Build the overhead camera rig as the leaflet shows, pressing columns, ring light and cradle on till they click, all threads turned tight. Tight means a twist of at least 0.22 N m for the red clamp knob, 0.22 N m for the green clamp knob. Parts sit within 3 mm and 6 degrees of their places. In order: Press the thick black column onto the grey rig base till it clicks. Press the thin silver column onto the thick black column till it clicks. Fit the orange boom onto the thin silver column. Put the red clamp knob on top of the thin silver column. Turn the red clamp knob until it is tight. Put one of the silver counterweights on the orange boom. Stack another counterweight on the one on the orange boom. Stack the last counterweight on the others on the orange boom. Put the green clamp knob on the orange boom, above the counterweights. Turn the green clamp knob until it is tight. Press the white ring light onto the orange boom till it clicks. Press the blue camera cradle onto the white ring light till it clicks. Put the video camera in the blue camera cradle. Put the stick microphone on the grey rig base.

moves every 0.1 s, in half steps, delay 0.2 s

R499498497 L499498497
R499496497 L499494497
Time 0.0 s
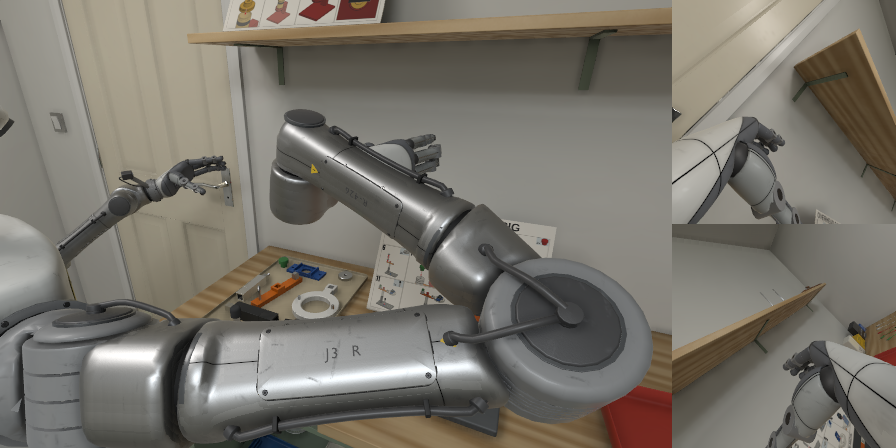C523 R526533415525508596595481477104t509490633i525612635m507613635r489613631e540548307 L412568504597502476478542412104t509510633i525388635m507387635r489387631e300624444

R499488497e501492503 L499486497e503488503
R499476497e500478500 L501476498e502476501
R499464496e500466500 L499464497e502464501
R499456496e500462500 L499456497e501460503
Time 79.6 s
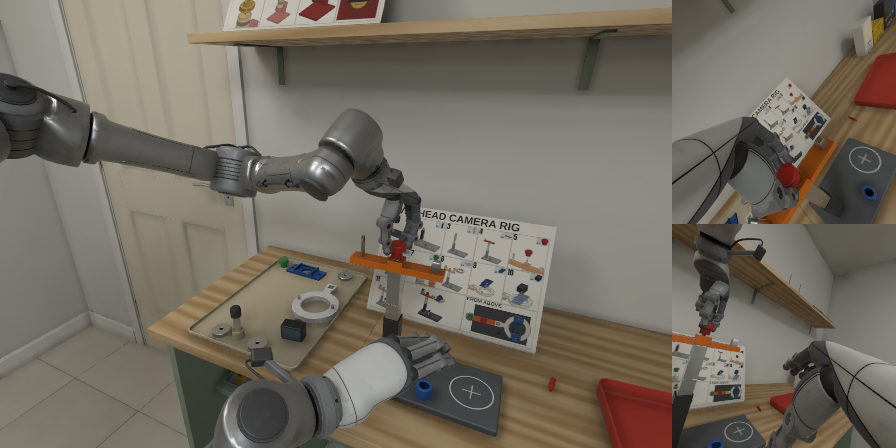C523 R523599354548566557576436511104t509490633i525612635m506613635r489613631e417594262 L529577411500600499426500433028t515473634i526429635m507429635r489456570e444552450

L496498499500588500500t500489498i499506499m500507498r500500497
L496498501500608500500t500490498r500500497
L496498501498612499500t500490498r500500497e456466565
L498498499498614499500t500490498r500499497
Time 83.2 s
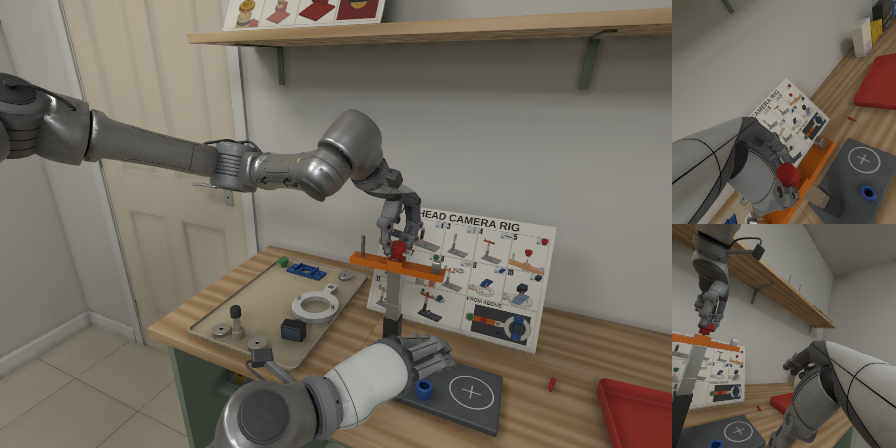C523 R523599354548566557576436511104t509490633i525612635m506613635r489613631e417594262 L529577411500600499426500433031t514475634i525429635m507429636r489456571e444550451

Lt500494499i500502499m500505499r500500499
Lt501489498i499504499m500507498r500500497
L498498499500508500500t500493499i499503500m500505499
L498498499500546500500t500493499i499504500r500500497
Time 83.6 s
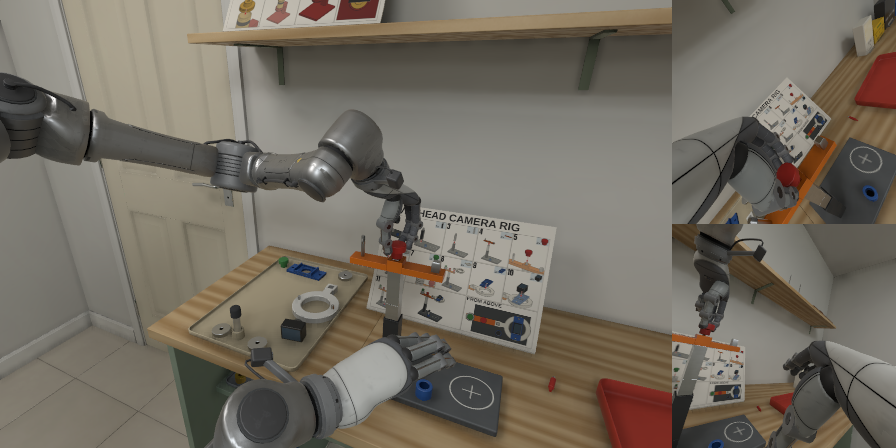C523 R523599354548566557576436511104t509490633i525612635m506613635r489613631e417594262 L529577411500600500426500433028t515473634i526429635m507429635r489456571e444550451

L496498499500586500500t500493499m500505499r500500497e458478566
L496498499498608499500t500492498i500504499r500500497
L496498499498612499500t500491498m500506498r500500497
L496498499498614499500t500490498i499505499r500499497
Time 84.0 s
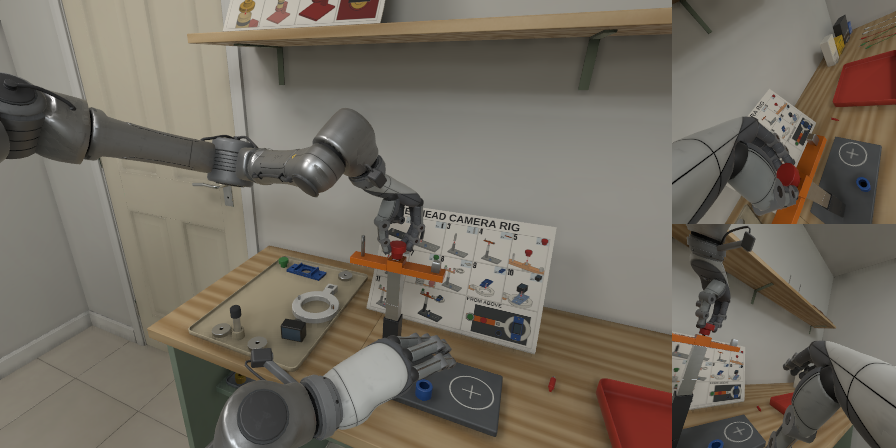C523 R523599354548566557576436511104t509490633i525612635m506613635r489613631e417594262 L529577411499600500402500480027t515473634i525430636m507430636r489456566e437546463

L496498499498612499500t500490498r500499497
L498498499498612499500t500490498r500499497
L497498501497612501500t500490498i500505498
L497498501497612501500t500490498r500499498
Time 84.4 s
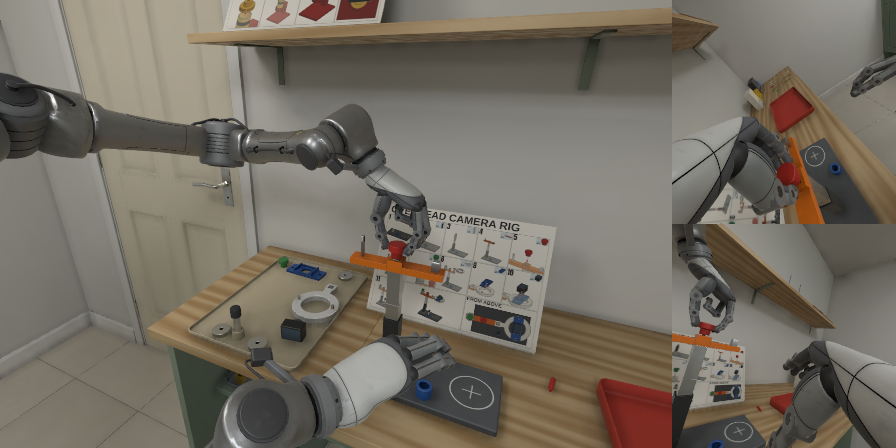C523 R523599354548566557576436511104t509490633i525612635m506613635r489613631e417594262 L529577411500600501413499550027t515472634i525430636m507430636r489455563e433537469

L498498499498614499500t500491498
L498498499498614499500t500491498m500507497r500498499
L498498499497614501500t500491498
L499498497499614502500t500492498i499506498
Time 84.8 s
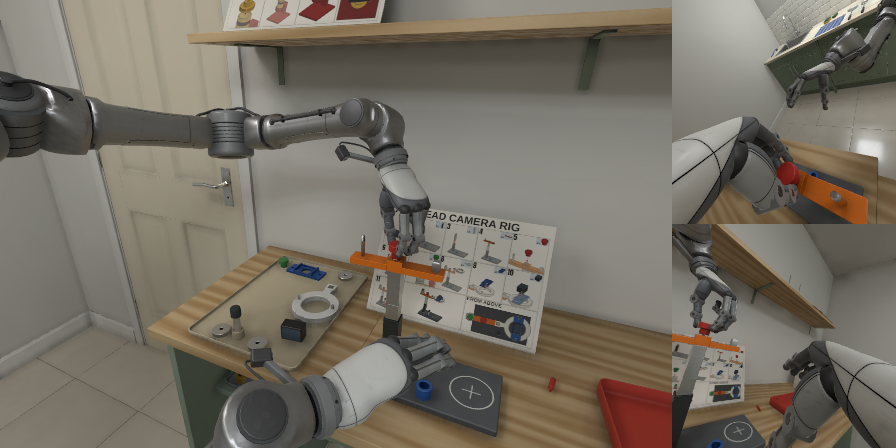C523 R523599354548566557576436511104t509490633i525612635m506613635r489613631e417594262 L529577412501600500489500599027t515472634i526429635m507429636r489454560e445534458

L499498497502606501500t500494499i499505499m500506498
L495496496502570501500t500498500i500502500m500502500
L494496498504522501500t500501500i500501500m500500501
L495498502504468501500i500500499m500499500
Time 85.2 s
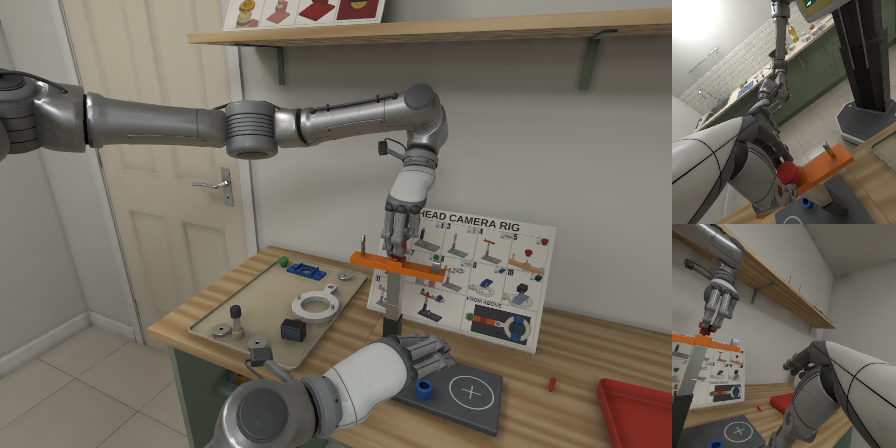C523 R523599354548566557576436510104t509490633i525612635m506613635r489613631e417594262 L529577411500600498556501583027t515472634i526428635m507429635r489453560e460526433

L492498504502426501500t500501500i499500500m500499500e451536597
L492498504500404500500t500501500i499499500m500498500
L493496502498400499500t499503500i500498500m500497500
L496496499498400499500t499505500i500495500m500493499r500502503e428520592
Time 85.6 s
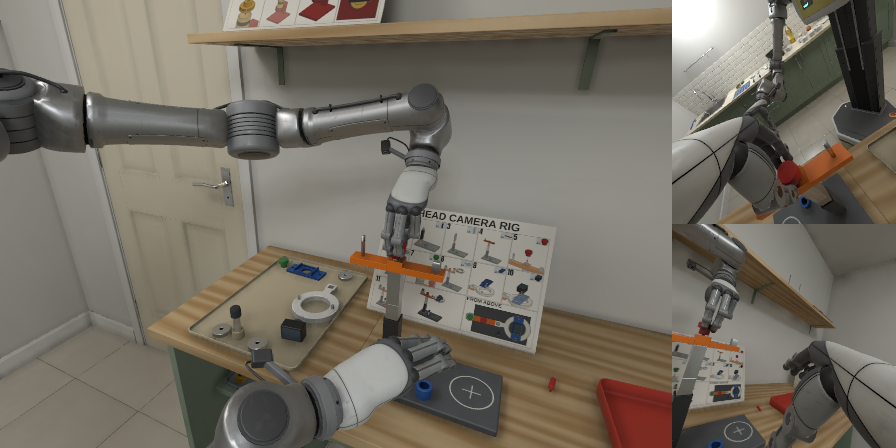C523 R523599354548566557576436511104t509490633i525612635m506613635r489613631e417594262 L529578412500600501525499597030t515473634i526426635m507427636r489453560e451532449

L497498497498400499500t499504500i499495500m499493499r500501505
L496498494498400499500m499496499r500501506
L495498496499400497500i500499500r500501506
L497496497499400497500m500501500r500501505
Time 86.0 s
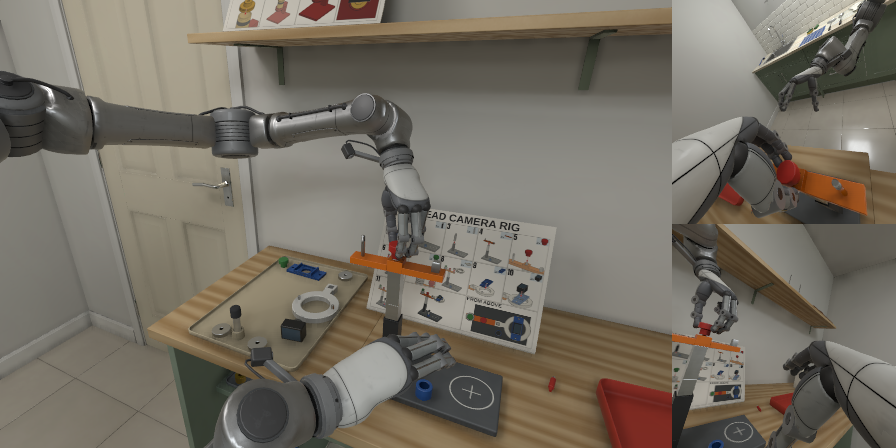C523 R523599354548566557576436511104t509490633i525612635m506613635r489613631e417594262 L529578412499600501453499588041t514477634i526421636m507420635r489455564e437534467

L497496497499402497500i500501500r500502504
L498498495499402497500r500501503
L499498496501400498500t500499500i500502500m500501500
L499498496501400498500t501496500i500505500m500505500
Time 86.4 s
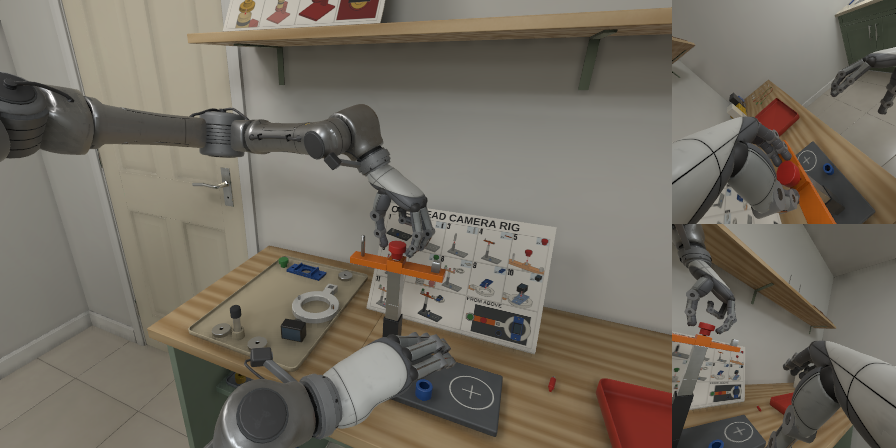C523 R523599354548566557576436511104t509490633i525612635m506613635r489613631e417594262 L529577412499600499403499526041t514477634i526421636m506420635r489457570e432538470

L499498497503400499500i500505500
L497498497502400501500t501496500i500506500m500505500
L497496497502406501500t500497500i500506500m500505500
L497494497503440499500t500497500i500505500m500505500
